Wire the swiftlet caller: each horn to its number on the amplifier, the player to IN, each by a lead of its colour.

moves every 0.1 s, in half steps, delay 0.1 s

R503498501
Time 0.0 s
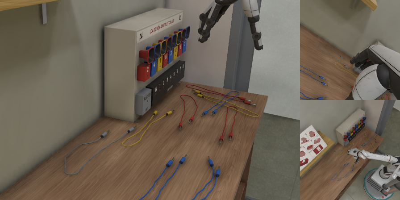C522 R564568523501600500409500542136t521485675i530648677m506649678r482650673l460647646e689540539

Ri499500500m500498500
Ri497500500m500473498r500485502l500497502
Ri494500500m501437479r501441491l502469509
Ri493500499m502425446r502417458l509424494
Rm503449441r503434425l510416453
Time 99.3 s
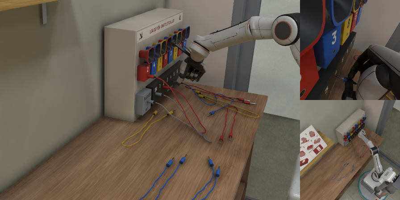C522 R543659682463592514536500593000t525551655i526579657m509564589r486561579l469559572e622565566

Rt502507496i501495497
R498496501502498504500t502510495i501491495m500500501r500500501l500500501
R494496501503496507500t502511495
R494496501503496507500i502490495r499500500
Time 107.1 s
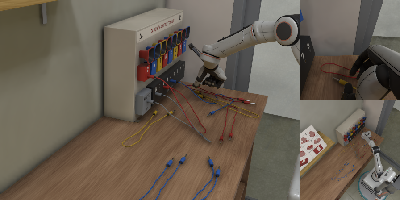C522 R571666695468588534572500569011t524543655i525590656m509561605r486557593l470556584e624568572

R492538515500514500500
R493542514500512500500
R495538507500508500500
R498526501
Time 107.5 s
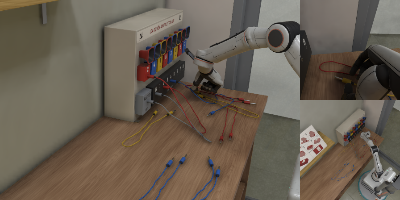C522 R569675699471589537579500562011t524543655i525590656m509561605r486557593l470556584e620576577

R502512499
hold
R503504496
hold
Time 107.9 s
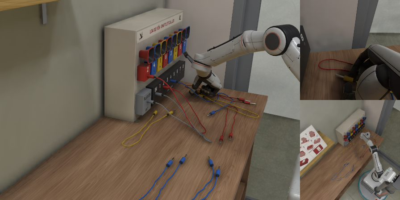C522 R569677699471588537579500561010t526544654i525590656m509561605r486557593l470556584e619577577

Rt499501500i500498500
R501500497t498503500i500495500
R503498496499498498500
Rt498503501i500495500
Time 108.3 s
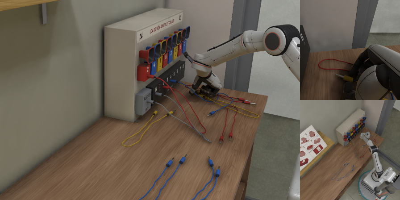C522 R569677699471588537579500561006t525547654i525587657m509561605r486557593l470556584e619577577

Rt499502501i500495500
R502500499t499502500i500495500
Rt500503500i501495500
Ri501495500
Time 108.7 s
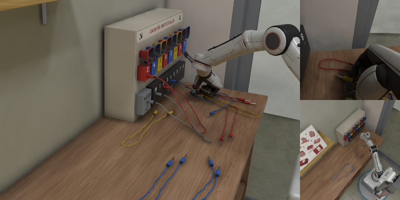C522 R569677699471589536579500562001t525550654i525582657m509561605r486557593l470556584e619577577

Rt499503501i500495500
Rt499499500i500499499
Rt500502498i501497497m500501498r500500499l500500499
Rt500505497i501494496m500500495r500500496l500500496
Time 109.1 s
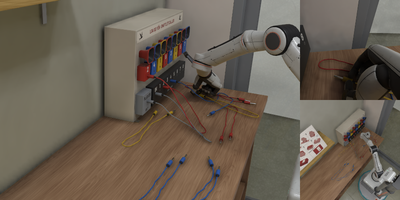C522 R569677699471589536579500562000t525551655i526580657m509561605r486557593l470556584e619577577

Rt500506497i501493497l501501496
Rm500500495r500500496l501501496
Rt500507497m500500495r500500496l501501496
Rm500500496r500500496
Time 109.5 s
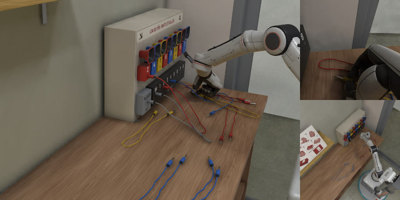C522 R569677699471589536579500562000t525551654i526579657m509562599r486557588l470557579e619577577

R499498498t500508497i501493497m500500496r500501496l500501497
R497480499t501510496i502491495m500500496r499501496l500501497
R493456499503498501500t501509496m500500496r499501496l500501497
R489426501t501506497i501494497m500501496r499501496l500501497
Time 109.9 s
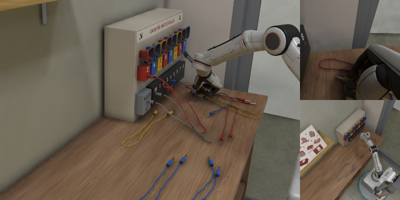C522 R568675699471589536578500562000t525551654i526579657m509562593r486558583l470558575e620575576

R485408501500498500500t500504498i500496498
R479398499498496501500m500502498r500502498l500501498
R479398497498496501500l500501499
R477398493500494500500r500502499
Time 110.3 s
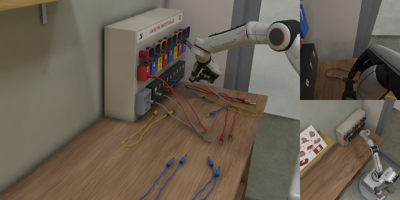C522 R564656699470588536577500564000t525551654i526579657m509564589r486559580l469559572e622571572

R473398491500492500500
R471402481498492501500
R469404473498490501500
R465418455498486501500t501505498i501495498
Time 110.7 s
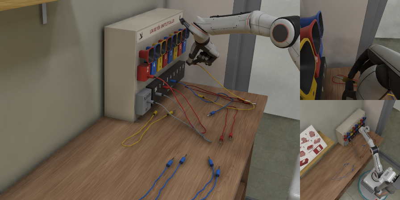C522 R558634696468589533573501568000t525551654i526579657m509564589r486561579l469560572e622567568

R462436438498482501500t501506497i501494497
R463470422498480501500t501504498i501496498
R469498411498480501500t501505498
R474526408496480502500t501506497i501494497
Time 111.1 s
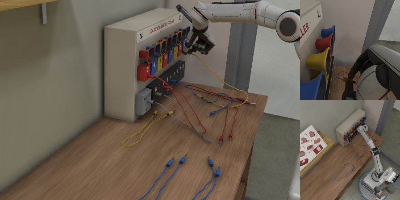C522 R550624681464589528564502577000t525551654i526579657m509564589r486561579l469560572e626558558

R478542413496482502500t501507497i501493497
R482554420496484502500t501508496i501492496
R483560422496484502500t501509496
R485566427496484502500t501510495i502491495
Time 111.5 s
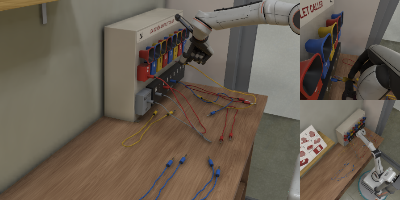C522 R544634662460589521553504585000t525551654i526579657m509564589r486561579l469560572e630552549

R482570431496484502500
R480576439497484499500t501511495i502490495
R477574447497486499500
R476564465496488500500
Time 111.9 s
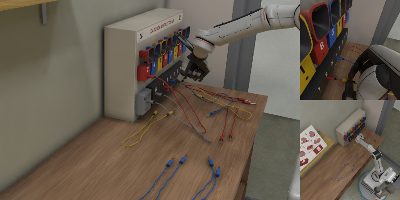C522 R540650648458589515542505591000t525551654i526579657m509564589r486561579l469560572e629551546

R476546483498490501500
R487524495498494501500
Rt501509496i501492496m500500499
R503498501i501491496
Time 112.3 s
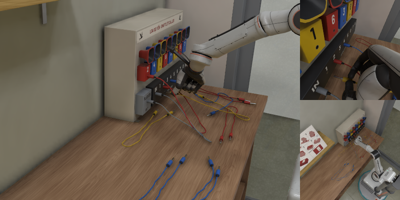C522 R535659644457589511537506593000t525552654i526579657m509564589r486561579l469560572e627553547

Rt501507497i501494497r499501499
Rt501505498i501495498
Rr500501500
R498496501
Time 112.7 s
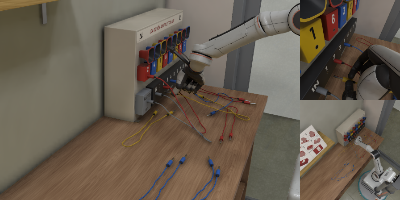C522 R536659644456589511537507593000t525551655i526579657m509564588r485561579l469560572e627553547

R491494504500502500500
R484494508500504500500
R481494507
R483496506
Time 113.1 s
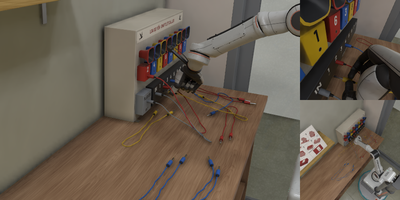C522 R533658645457589511538507592000t525551655i526579657m509564588r486561579l469560572e624554549

R483496506
R486496507
hold
Rt501506497m500500501
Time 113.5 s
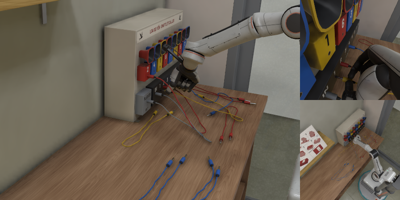C522 R529658647457590511538507592000t525551655i526579657m509564588r486561579l469560572e622556550

R501498497
hold
R500498500501500502500t501508496i501493496m500500501r500500501l501499501
R496498502t502511495i502490495
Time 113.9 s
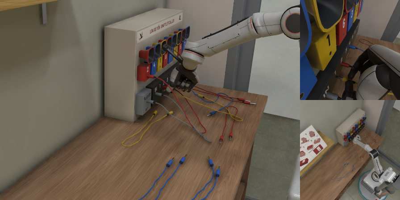C522 R529658647457589512538507592000t525551655i526579657m509564589r486561579l469560572e622556550

R495498503502498504500t502512494i502490494
R492498502500498504500i502489494r499500499
R492496502500498504500m500500499
R490496503502498504500t502514493i503487493
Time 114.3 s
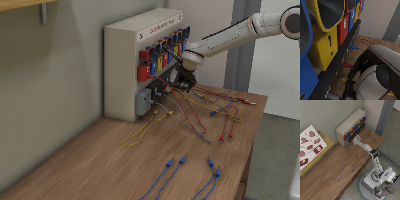C522 R527658647454588511537507592000t525551655i526579657m509564590r486561580l469559573e622556550

R492498502t501512494i502489494l500501499
R492498502
R489498501t502514493i502487493
R487498502t503517492i503485492
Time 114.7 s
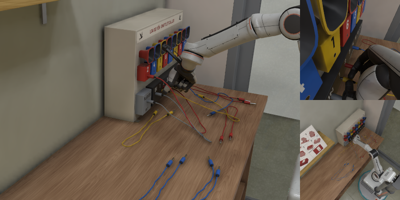C522 R526658648453588512537507593000t524552655i526579657m509564589r485561579l468560572e621557551

R486496502t504519490i504482490
R486498502t504521488i504481488
R486498502t505523487i505478487
R484498503t505524486i505477485
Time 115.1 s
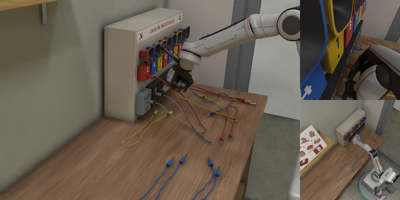C522 R524658649454588512538507592000t524552655i526579658m509564589r485561579l468560572e620558552

R482498504
R482498504
R484498503t504524487
hold
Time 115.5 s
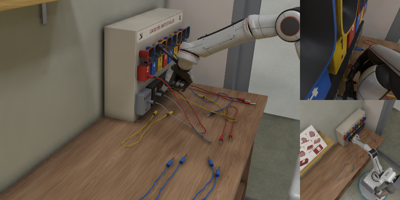C522 R523658649454588513538507592000t523552655i526579658m509564589r485561579l468560572e619559552

R484500503
hold
hold
hold
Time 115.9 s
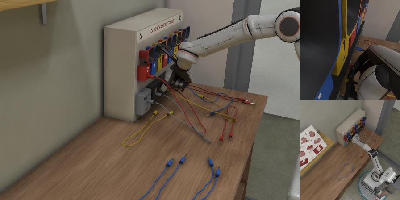C522 R522658650453588512538507592000t521552655i526579658m509564589r485561579l468560572e618559552

R497500499500500500500t504514493i503485491
R505498496t501502499i501497499
R507494497t500499500i500501500
R509488496500502500500t500498500i500502500
R523478498502506499500t499497500i499502499
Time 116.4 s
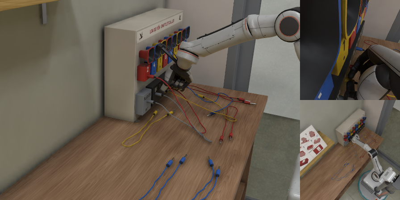C522 R522657649453588512538507592000t521552655i526580659m509564589r485561579l468560572e619558552

R539474503502508499500t500497500i500503500
R560480518502514499500t501493500i499507499m500498507r500498506l501498505
R573492532502518499500t503493500i499508499m500499508r500498505l501496507
R580502542502516499500t503496500m500500508r500497509l501497508
